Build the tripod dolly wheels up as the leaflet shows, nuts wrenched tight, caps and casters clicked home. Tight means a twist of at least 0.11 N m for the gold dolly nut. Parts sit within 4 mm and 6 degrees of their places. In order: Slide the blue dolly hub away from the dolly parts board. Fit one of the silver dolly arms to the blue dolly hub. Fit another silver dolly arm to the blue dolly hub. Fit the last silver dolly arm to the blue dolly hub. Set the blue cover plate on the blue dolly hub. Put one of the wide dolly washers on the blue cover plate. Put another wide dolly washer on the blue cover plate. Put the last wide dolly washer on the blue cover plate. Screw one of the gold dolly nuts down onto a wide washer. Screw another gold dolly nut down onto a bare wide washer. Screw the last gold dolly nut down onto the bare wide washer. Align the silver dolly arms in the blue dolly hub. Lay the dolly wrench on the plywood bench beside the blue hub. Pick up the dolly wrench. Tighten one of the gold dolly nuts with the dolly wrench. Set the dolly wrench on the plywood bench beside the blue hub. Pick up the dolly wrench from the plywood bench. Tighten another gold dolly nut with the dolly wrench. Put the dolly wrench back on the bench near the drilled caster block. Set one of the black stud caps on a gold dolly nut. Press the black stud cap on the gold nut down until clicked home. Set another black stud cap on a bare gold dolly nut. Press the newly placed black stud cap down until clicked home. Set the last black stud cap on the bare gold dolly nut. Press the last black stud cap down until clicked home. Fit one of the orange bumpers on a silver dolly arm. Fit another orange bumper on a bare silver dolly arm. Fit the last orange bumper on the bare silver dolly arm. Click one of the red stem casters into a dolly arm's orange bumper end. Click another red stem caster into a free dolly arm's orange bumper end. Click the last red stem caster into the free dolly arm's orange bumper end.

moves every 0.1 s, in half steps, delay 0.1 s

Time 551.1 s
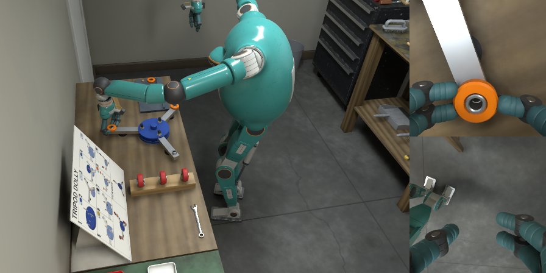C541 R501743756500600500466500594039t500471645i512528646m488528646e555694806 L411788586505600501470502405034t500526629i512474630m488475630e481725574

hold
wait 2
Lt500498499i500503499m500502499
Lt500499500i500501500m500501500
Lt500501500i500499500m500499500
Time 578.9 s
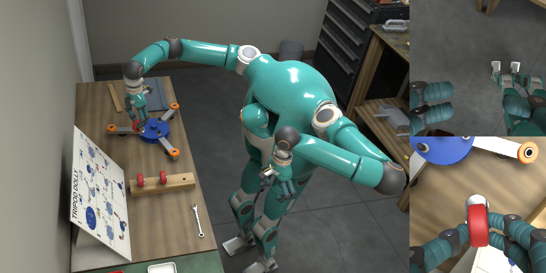C541 R443748555501600500573500432013t500485644i512516647m488516646e475702622 L568742463500600500447500585046t500532629i512469630m488469630e637696438

R412498570500546502500
R412500570500546500500
R414500570500546500500
R418502565500544500500t500527485i500474487
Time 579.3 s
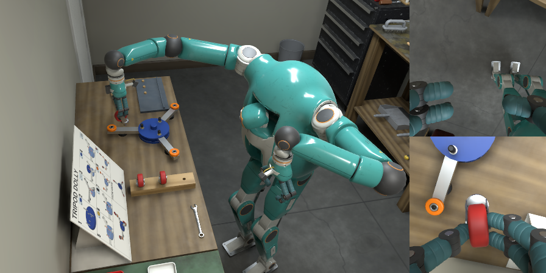C541 R424748571500600500545500411013t500485644i512516647m488516646e476702624 L568742463500600500447500585046t500532629i512469630m488469630e637696438

R422506563500542502500
R434528553502534502500
R449556539500526502500
R469564522500516502500
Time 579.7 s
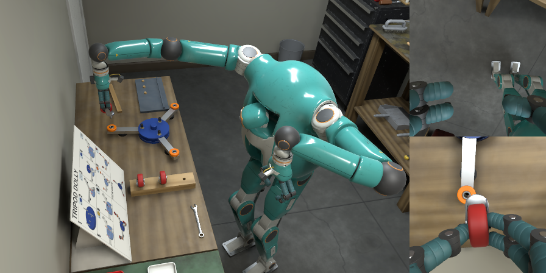C541 R408750584500600500516500401014t500485644i512516647m488516646e475702616 L568742463500600500447500585046t500532629i512469630m488469630e637696438

R485554510
R496532501502502500500
hold
hold
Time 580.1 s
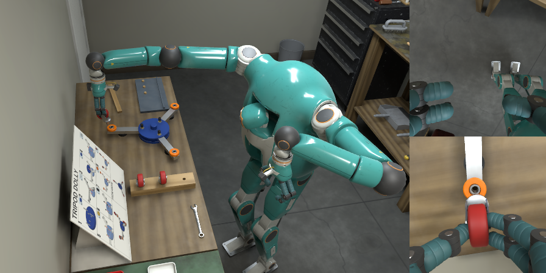C541 R404762588500600500509500400013t500485644i512516647m488516646e475707611 L568743463500600500447500585046t500532629i512469630m488469630e637697438

hold
R507504505498504502500
R515508510496506503500
R520510514494508501500
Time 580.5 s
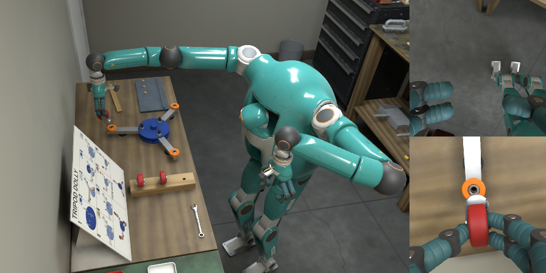C541 R404762587499600500508500400013t500485644i512516647m488516646e475707614 L568743463500600500447500585046t500532629i512469630m488469630e637696438

R519508510496508501500
R513506504
R504502499498502500500
hold
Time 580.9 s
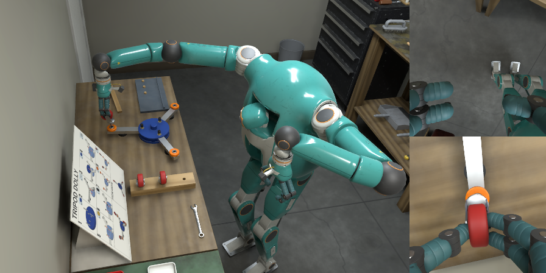C541 R408764590498600498503498400013t500485644i512516647m488516646e475709626 L568742463500600500447500585046t500532629i512469630m488469630e637696438

hold
hold
R500504500
R500508500
